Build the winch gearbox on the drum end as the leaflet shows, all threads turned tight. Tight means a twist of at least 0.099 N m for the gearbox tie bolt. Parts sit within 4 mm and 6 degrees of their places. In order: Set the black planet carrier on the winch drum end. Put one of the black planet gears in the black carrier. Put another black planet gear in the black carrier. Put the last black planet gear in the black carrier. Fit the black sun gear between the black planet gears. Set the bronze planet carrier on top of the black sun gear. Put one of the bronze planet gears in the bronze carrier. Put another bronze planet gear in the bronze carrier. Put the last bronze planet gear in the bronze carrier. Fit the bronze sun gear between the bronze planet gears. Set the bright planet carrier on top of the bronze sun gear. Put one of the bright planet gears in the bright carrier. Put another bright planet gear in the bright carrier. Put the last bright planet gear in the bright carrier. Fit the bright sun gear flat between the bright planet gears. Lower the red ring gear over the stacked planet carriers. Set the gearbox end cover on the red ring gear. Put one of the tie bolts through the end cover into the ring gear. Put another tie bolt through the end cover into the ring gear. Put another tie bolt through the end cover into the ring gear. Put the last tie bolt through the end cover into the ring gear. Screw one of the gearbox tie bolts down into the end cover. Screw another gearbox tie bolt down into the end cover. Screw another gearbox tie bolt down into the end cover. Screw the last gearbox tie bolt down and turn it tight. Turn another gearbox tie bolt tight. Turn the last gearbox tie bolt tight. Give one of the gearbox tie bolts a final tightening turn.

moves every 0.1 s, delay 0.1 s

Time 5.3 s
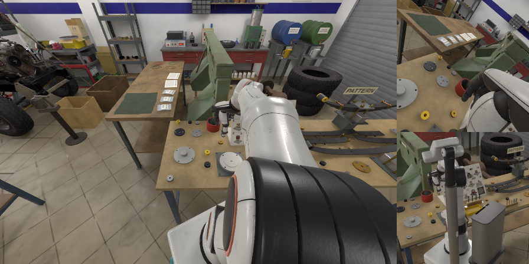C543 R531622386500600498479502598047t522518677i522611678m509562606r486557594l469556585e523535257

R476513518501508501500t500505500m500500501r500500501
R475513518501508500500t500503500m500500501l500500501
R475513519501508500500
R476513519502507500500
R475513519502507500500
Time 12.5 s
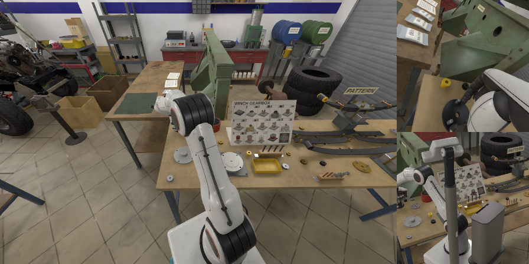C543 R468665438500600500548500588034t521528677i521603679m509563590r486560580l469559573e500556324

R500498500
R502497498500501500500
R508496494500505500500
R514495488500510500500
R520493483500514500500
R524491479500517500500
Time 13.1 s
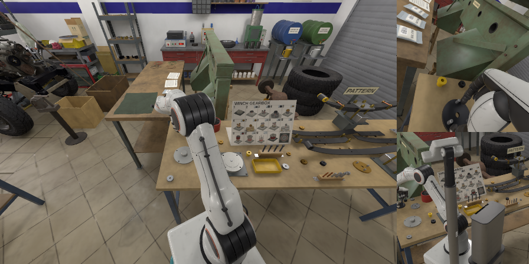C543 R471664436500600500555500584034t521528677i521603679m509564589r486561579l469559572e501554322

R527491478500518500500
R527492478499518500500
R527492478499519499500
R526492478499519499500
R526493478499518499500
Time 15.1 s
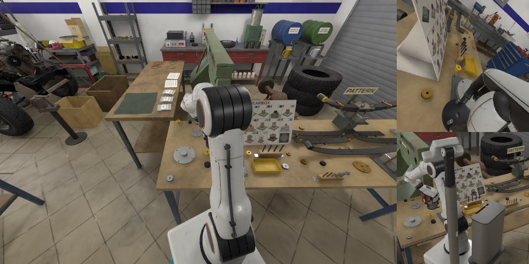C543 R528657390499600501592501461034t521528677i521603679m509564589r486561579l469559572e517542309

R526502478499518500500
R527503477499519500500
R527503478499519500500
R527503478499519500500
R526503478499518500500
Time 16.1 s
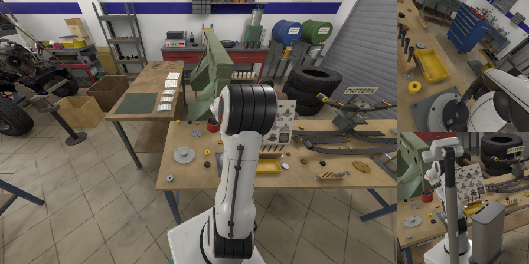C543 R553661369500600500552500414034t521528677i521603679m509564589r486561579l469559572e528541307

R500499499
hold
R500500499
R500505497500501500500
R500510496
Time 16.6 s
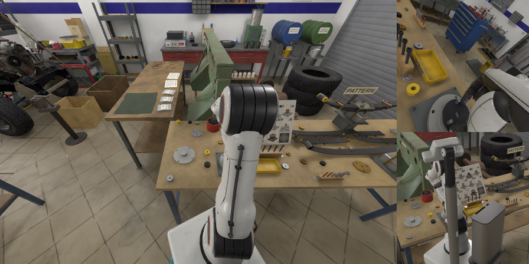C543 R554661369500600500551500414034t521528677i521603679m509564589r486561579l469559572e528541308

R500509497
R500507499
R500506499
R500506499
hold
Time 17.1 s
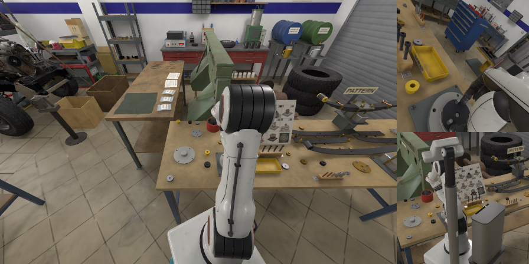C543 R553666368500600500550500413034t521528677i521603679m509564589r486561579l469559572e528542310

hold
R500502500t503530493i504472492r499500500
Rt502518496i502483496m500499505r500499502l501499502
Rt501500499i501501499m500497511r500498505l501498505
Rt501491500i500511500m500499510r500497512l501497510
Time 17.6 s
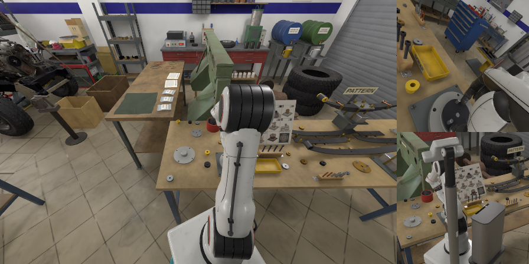C543 R553667368500600499550499413034t521528677i521604678m509563592r486560581l469558574e528542311

Rt501489500i500512500m500500509r500498511l501498509
Rt501488500i500513500m500500507r500499507
Rt500492500r500500503l500500502
Ri500500499l500500501
Rt500501500i500498500
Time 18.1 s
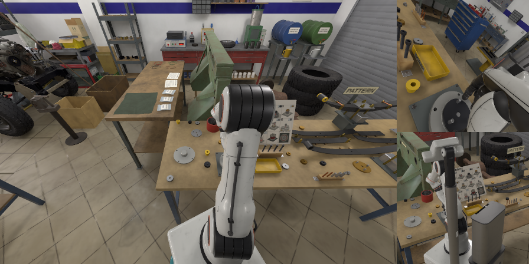C543 R553667368500600500550500413053t522515677i521617678m509562605r486557593l470556584e528542310

Rt500504500
hold
R500500499i500499500
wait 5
R499489499
R499477499
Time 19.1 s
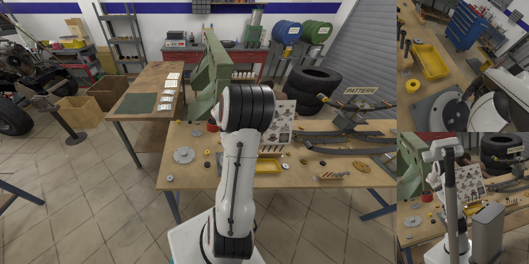C543 R553667368500600500550500413049t522518677i521615678m509562606r486557594l470556584e528542310

R500473499
R501476499
R500486499
R500495500
hold
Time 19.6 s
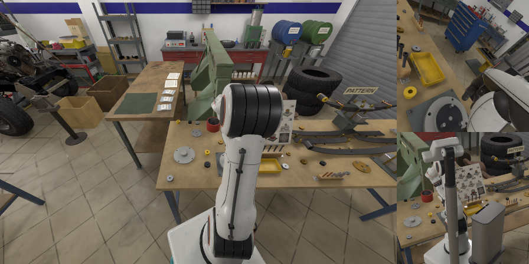C543 R553656368500600500550501413048t522518677i521615678m509562606r486557594l470556584e528540304

hold
hold
R500499499t500497500i500505501
Rt499486502i499516502
Rt500475500i500524500
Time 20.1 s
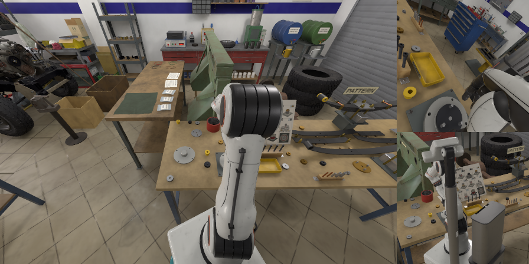C543 R553656368500600500550500413052t522516677i521618679m509562606r486557594l470556584e528540305

Rt500473498i500522498
Rt501481497i501517497
hold
Rt500497499
hold
hold
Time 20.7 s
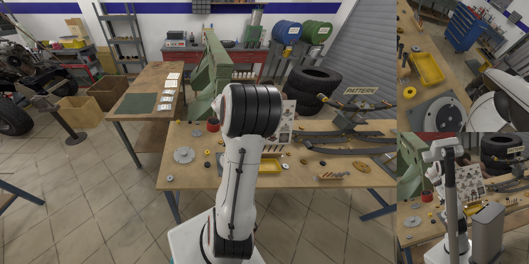C543 R553656368500600500550500413099t522484675i522648676m509562606r486557594l470556584e528540305

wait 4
R498499502500498500500t500508502i500491502
R496498505500496500500t500514502i500486502
R494498507500495500500t500516501i500484501
R493497509500494500500t500511500i500489500
R491496512500492500500t500510500i500489500
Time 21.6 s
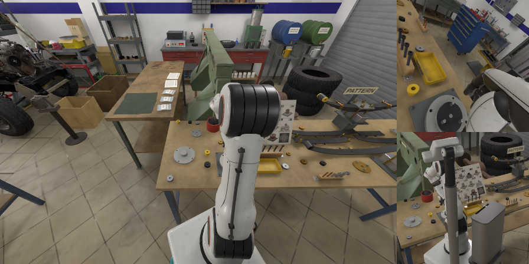C543 R552656370500600500554500416078t522498677i522633678m509562606r486557594l470556584e527540305

R491496513501491500500t500512500i500488500
R489497514501491500500t500511500i500489500
R489497515500491500500t500510499i500489496
R489497515500490500500t500509498i500488488
R489498515501490500500t500509494i501488481
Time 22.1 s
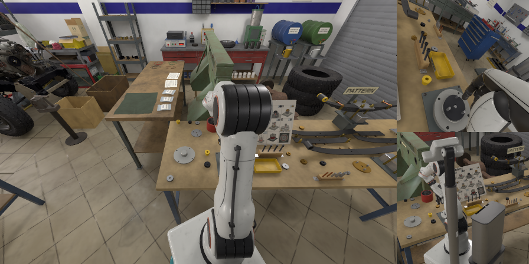C543 R546654377500600499567499426052t522515677i522615677m509562606r486557594l470556584e525541308

R489497515501490500500t500510487i502489484
R489498516501490500500t501508484i502490491
R488498517501490500500t500503491i501497497
R488499516500491500500t501506491i500497499
R488499516500491500500t501510494i500498500
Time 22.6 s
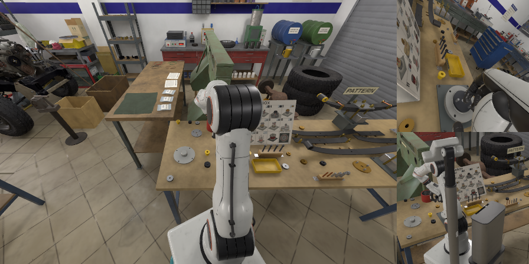C543 R540653386500600500580499440028t523529660i524596656m509562606r486557594l470556584e522543311

R488499517501490501500t500503501i501496499m500500499r500500499
R487499517501490501500t500497500i500498500m499500500r500499500
R487499518501490500500t501499498
R488500518501491500500t501502497r500500501
R488500518501490500500t501504498
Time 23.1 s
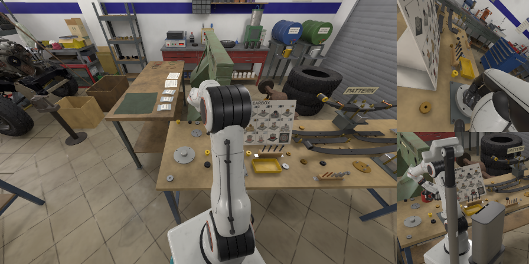C543 R533653396500600499590499456023t523533656i524594656m508561605r486557594l470556584e518545315

R487500519501490500500t500506499i500496499m500500499r500500499
R486501519501490500500t501510497i502491497m501500496r500500496l501500497
R487501520501490501500t500501500i500499500m500501500r499500500l501500500
R487501520501491501500t500499501i499504501r500500502
R487502520501490500500r500500502
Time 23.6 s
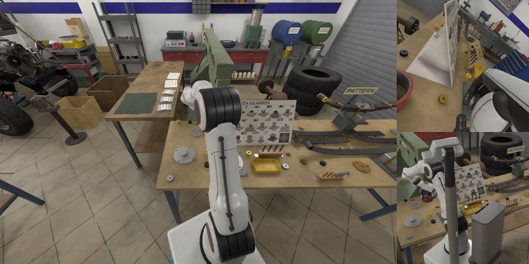C543 R526654407500600499596499473011t525542653i525588655m509561603r486557592l470556583e515548319

R486502520501490500500t500499501m500500501l500500501
R486502520501491501500
R486503521501490501500
R486503522501490500500
R486504522501490500500
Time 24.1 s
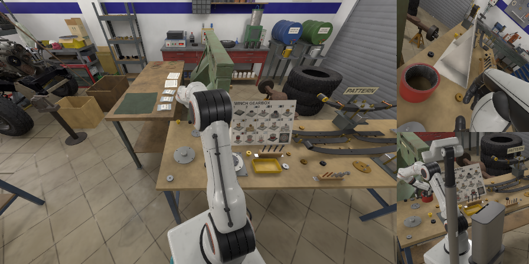C543 R518656419500600499600500491017t524539655i524594656m509562605r486557594l470556585e511553325

R486504522501490500500
R485504522501491501500
R485504522501491501500
R486505522501491500500
R486505522501491500500
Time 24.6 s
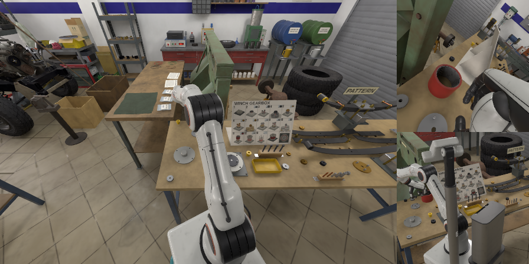C543 R510658430500600499600500507017t524539655i524594656m509562605r486557594l470556585e507559331

R486505522501491501500
R486505522501491501500
R486506522502491501500
R485507523502491500500
R485506523501492500500
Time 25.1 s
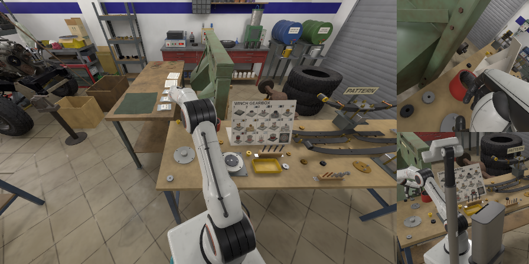C543 R502662444500600499597500526017t524539655i524594656m509562605r486557594l470556585e504567337

R486506522501492501500
R487506522501492501500
R487506521501492501500
R487507520501492501500
R489506518502493500500
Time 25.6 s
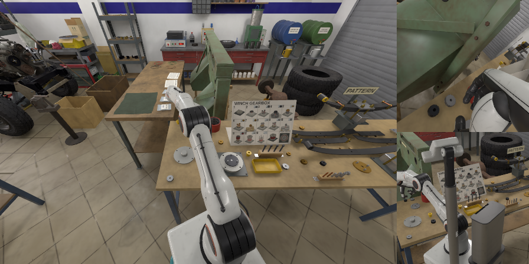C543 R494666457500600499591500541017t524539655i524594656m509562605r486557594l470556585e500579344

R491504516502495500500
R493502512501496501500
R495502508501497501500
R498501504501498500500
hold
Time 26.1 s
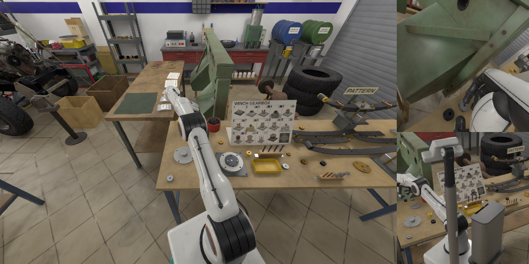C543 R489669464500600499587500549017t524539655i524594656m509562605r486557594l470556585e498588348

hold
hold
hold
R499506501
R497514503
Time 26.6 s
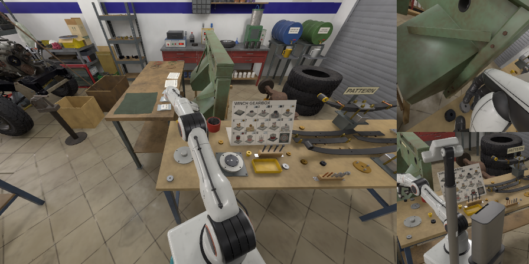C543 R488669465501600500587499550017t524539655i524594656m509562605r486557594l470556585e498588348

R496521503
R497521502
R499519500
R500515499
R500512499
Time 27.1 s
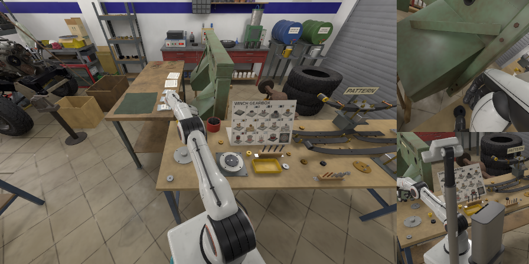C543 R487679466501600500587500550017t524539655i524594656m509562605r486557594l470556585e497595350

R500509499
hold
R501502499i500500501
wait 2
Rt500503500i500498501
Rt500505500i500496501
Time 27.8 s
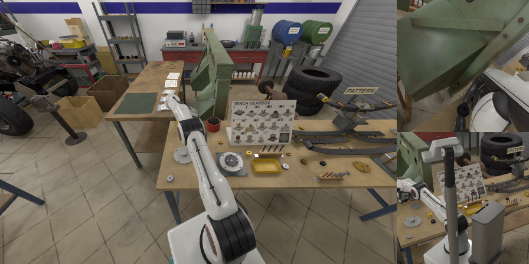C543 R487682467501600500587499550017t524539655i524593656m509562605r486557594l470556585e497596351

hold
Rt500503500i500496501
Rt500502500i500496501
Rt500502500i500496501
Rt500500499i500498499
Rt501507496i501492496m500500497r500501497l500500497
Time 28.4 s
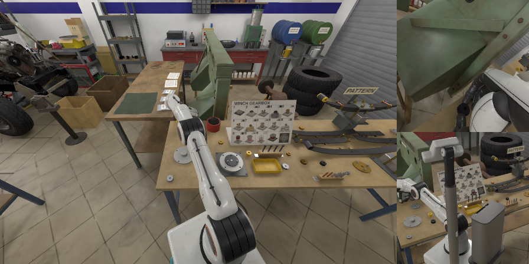C543 R487682467501600501587499550010t524544655i525589656m509562605r486557594l470556585e497596351

Rt502514493i503486493m500500495r500500496l501500496
Rt502516493i503484493r500500496l501501496
Rt502516494i503484494m500500495r500500496l501501496
Rm500500496r500500496
Rm500500496r500501496l501501497
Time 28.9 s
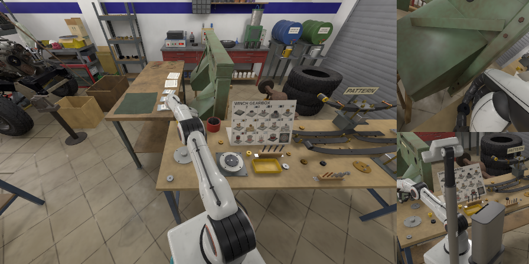C543 R487683467501600500587499550007t525546653i526587655m509562599r486557589l470557580e497596351

Rm500500496r500501496l500501497
Rm500500496r500501496l500501497
R500499499m500500496r500501496l500501497
R500489499t502516493m500501496l500501497
R501478496500501501500r499502498
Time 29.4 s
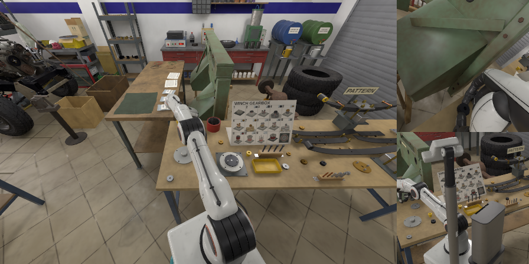C543 R487682467501600500587499550007t525546654i526587656m509562592r486558582l470558575e497596351

R510471482500507501500m500502498r499502498
R519475466500513500500
R524481458500516500500
R526485455499518500500
R528487453498520499500
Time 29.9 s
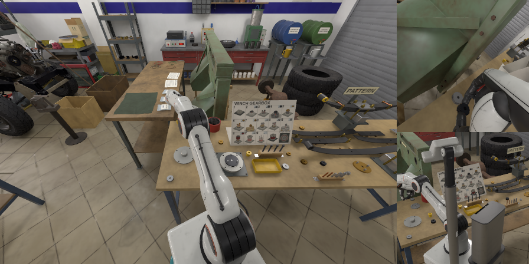C543 R493671455499600502594500535008t525546654i526587656m509564589r486560580l469559573e500579344

R527487452498519499500
R527488452498519500500
R528490452498520500500
R527493453498520499500
R526495453497519499500
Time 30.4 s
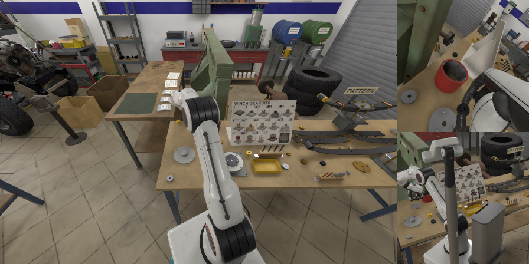C543 R508665430499600502600501500008t525546654i526587656m509564589r486560580l469559573e506561333

R527496452497519499500
R527497453498519500500
R527499453498520500500
R528500453498520499500
R527500453498519499500
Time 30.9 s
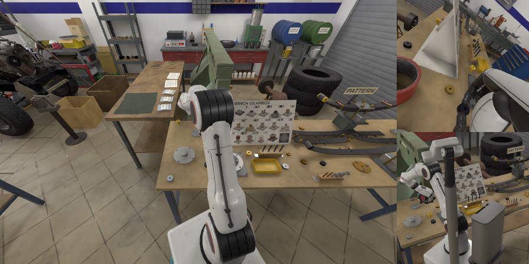C543 R522663405499600502594501465008t525546654i526587656m509564589r486560580l469559573e513550322

R527501452498519500500
R527502452498519500500
R526503454498519500500
R526503454498519499500
R525503456499518499500
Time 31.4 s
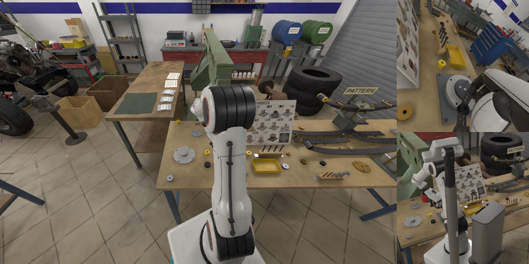C543 R536664380499600501576501435008t525546654i526587656m509564589r486560580l469559573e521543311

R521502464499515500500
R515502474498511500500
R508501486498506499500
R502500495
hold
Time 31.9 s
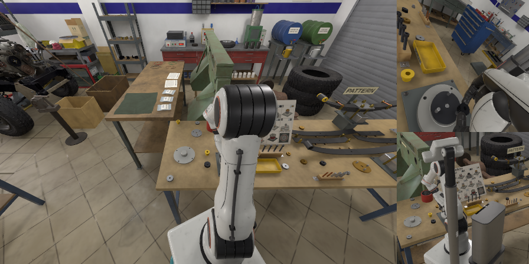C543 R546666364500600501558501419008t525546654i526587656m509564589r486560580l469559573e525540304

hold
R500504501t502516494i503484492r500501499
R500507501
R500507501
R501504500
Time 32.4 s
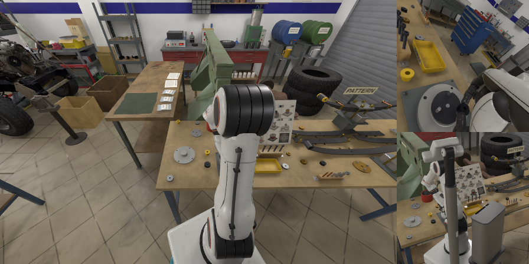C543 R546667364500600500558500419008t525546654i527587656m509564589r486561580l469559573e525540306

R501502500
hold
hold
R500503499
R500507499
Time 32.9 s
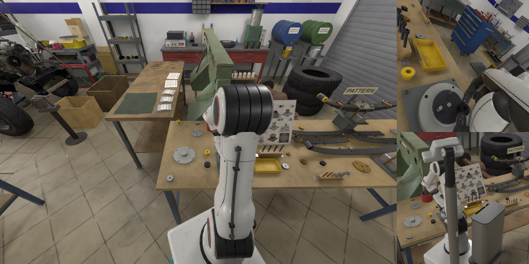C543 R546669364500600500558500419008t525546654i527587656m509564589r486561580l469559572e525541307

R500508500
R500506500
R500503499
hold
hold
Rt501508497i500491496
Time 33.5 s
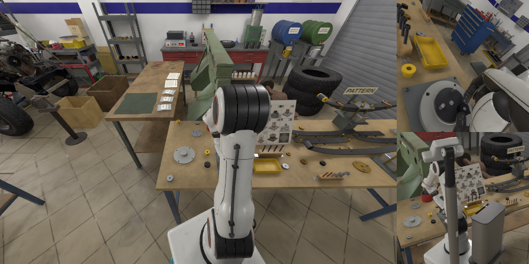C543 R546672364501600500558500419008t525546654i527587656m509564589r486561580l469559572e525542309

Rt499500500i500499500
Rt500499500i500501500
R500501500t500499500i501502500
Rt500499499i500502500
hold
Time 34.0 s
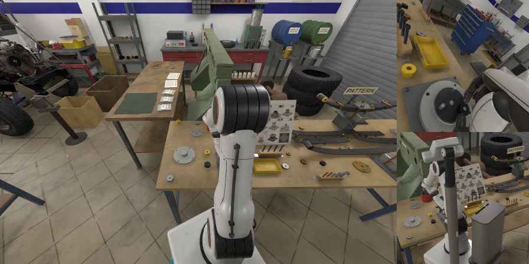C543 R546672364501600500558500419011t525544654i527588655m509564589r486561580l469559572e525542309

Rt500499500i500502501
hold
hold
R501500499
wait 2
Ri499502502r501500500l499500500
R500494500
R500484499i499503502
R507477499500498501500t500498500i499504500m500499504r499499502l501500502
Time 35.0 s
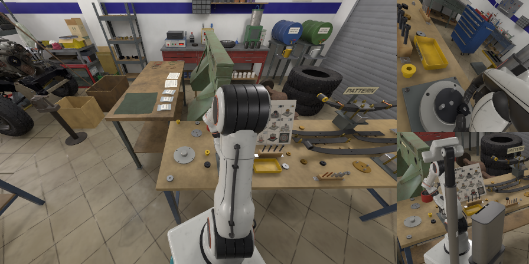C543 R546671364501600500558500419014t525542654i526590657m509564589r487561580l468559572e525541308

R520476500500494500500t500497500i499503499m500499508r500496505l502497507
R533481500500490500500m500499508r499498508l501498505
R544490500500486500500i499500500m500500509r500499505l502497505
R551495500500484499500i499500500m500499507r500500503l501498504
R552496500500484499500m500499506r500500503l501498504
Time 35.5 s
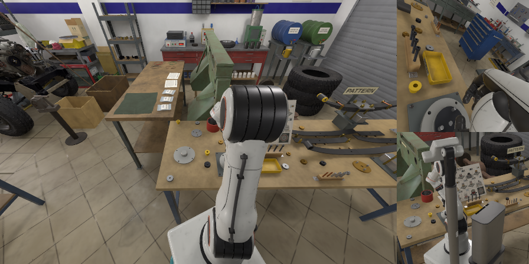C543 R559661364499600500569501428018t525539654i525594656m509563599r486558587l469556579e528538300

R552496500500484498500m500500503l500500503
R552497500500484498500m500500502r499500503
R552497500501483498500r500500503l500501502
R552496500501483498500r500500503
R552496500501484498500
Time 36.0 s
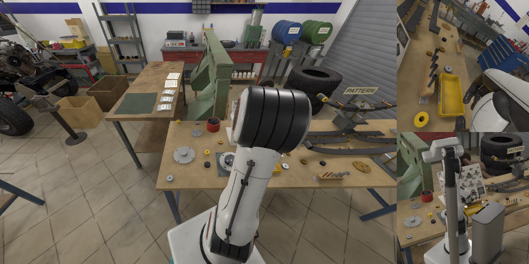C543 R587660365498600500588501453017t525539654i524594657m509562605r486557591l470555583e533537294

R551496501501484498500
R551496500501484498500
R552496500501484497500
R551497500501484497500
R552496501501484498500
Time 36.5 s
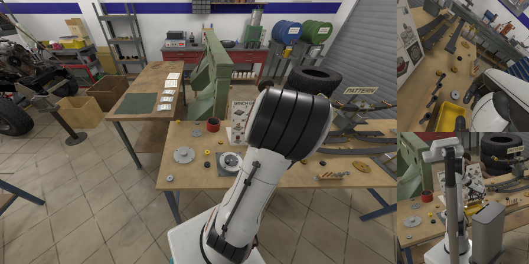C543 R615658365498600500598502482017t525539654i524594657m509562605r486558593l470555584e538537292

R552496500501484498500
R552496500501484498500
R551496500501484498500
R552495501501484498500
R551495500501484498500
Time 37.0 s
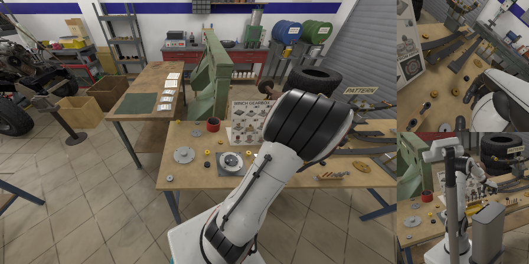C543 R643657366498600499599502513017t525539654i524594657m509562605r486558593l470555584e549539294

R548495500501485498500
R545496500502486498500
R543496500502487498500
R542496500501487498500
R543498500501487498500
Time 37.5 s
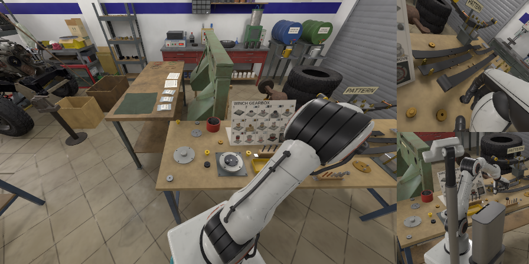C543 R666655366498600499592502538017t525539654i524594657m509562605r486558593l470555584e564546297

R545501500501486499500
R542510500502487499500
R535523501502489499500
R525531501502493499500
R512530501502497499500
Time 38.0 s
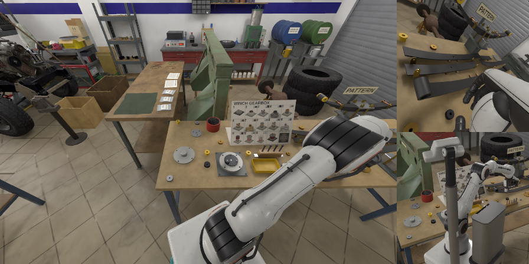C543 R691660366499600498579502562017t525539654i524594657m509562605r486558593l470555584e582559299

R503520500501499498500
hold
R498501501
hold
hold
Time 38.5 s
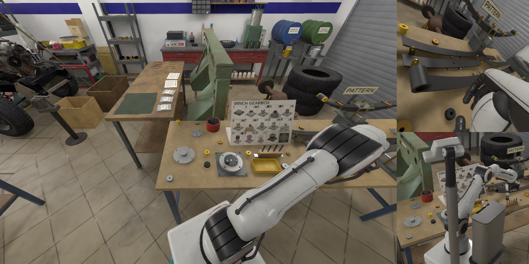C543 R695668366500600499577501564017t525539654i524594657m509562605r486558593l470555584e586564300

hold
hold
R498500501
hold
hold
R499499500
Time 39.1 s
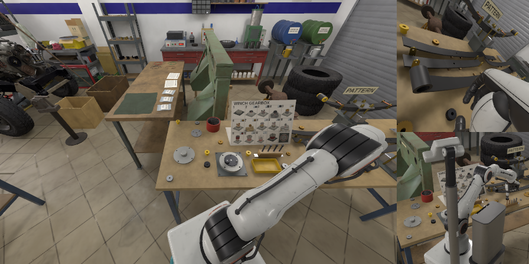C543 R694669367500600500577500564017t525539654i524594657m509562605r486558593l470555584e586564300

hold
R499500500
R498507501
R497515503
R497520503
R498520503
R498519501
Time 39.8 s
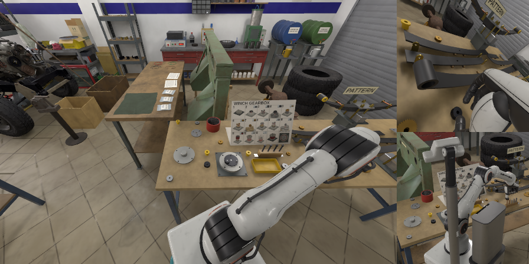C543 R694676368500600499577501564017t525539654i524594657m509562605r486558593l470555584e587566302

R499517500
R499511500
R499508500
R499504500
hold
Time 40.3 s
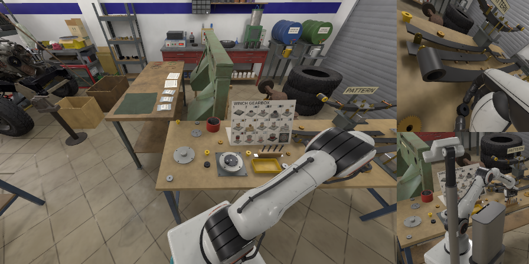C543 R694683368500600500577500564017t525539654i524594656m509562605r486558593l470555584e590569303

hold
Rt500505500i500496501
hold
hold
Rt500502500i501496501
hold
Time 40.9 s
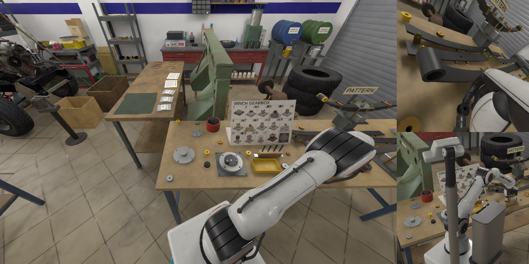C543 R694683368500600500577500564011t525544654i525590656m509562605r486558593l470555584e590569303

Rt499498500i500496501
Rt500504498i500496498m500500499r500500499l501500499
Rt501512495i501490495m500500495r500500496l501501496
Rt503518493i503485493
Rt502516494m500500495r500500496l501501496
